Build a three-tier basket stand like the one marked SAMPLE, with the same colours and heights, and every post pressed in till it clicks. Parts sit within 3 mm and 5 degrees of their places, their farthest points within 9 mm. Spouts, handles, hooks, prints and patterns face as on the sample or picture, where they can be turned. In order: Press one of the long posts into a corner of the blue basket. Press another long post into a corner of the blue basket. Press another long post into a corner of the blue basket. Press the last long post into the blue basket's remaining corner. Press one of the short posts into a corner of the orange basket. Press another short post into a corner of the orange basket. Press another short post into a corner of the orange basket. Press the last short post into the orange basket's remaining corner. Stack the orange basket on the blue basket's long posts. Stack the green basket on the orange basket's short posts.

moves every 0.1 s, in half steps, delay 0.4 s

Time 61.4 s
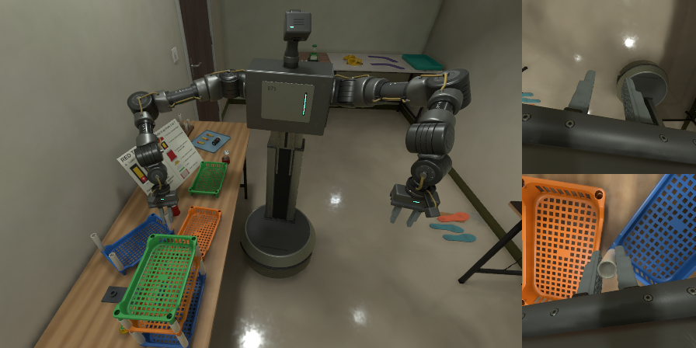C540 R406712417507594466402500480018e381619491 L610656373501600500405501530036e637573426

hold
hold
R500514500
R499502502500500500518
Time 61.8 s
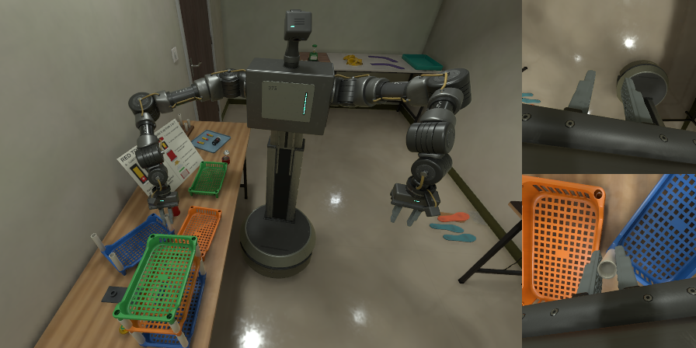C540 R406713416506594466402500480018e381620491 L611655374500600500405501530036e637573426

R499500502
hold
hold
R501494503
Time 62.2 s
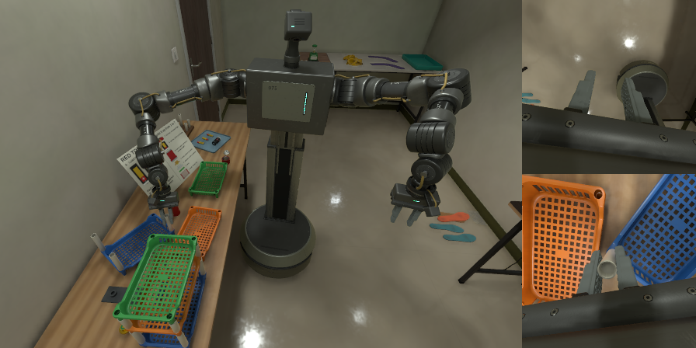C540 R406713416506594466402500480018e381620491 L611656373500600500405501530036e637573426

R500486500
R498474499e497482501
R500454500e494470506
R504434501
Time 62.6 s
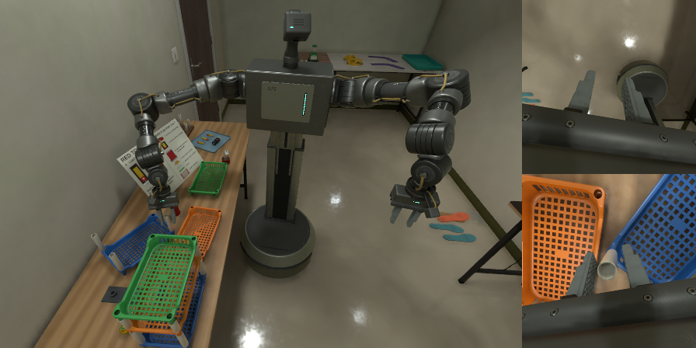C540 R406713416506594467402500480036e381620491 L610656373501600500405501530036e637573426

R518424504500506500500
R535428509502514501500
R556446514502522501500
R570464516502528501500
